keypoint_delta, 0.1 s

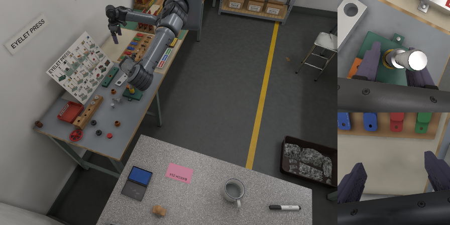R -423 984 1368, 0 100 0, -12 0 -99, 94. L -238 1039 1047, 6 83 56, 100 0 -10, 42. Base. Camera 1919, -3 83 56, 100 4 0

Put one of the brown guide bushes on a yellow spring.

R500500500 L499473494499500500499500500 B500500500
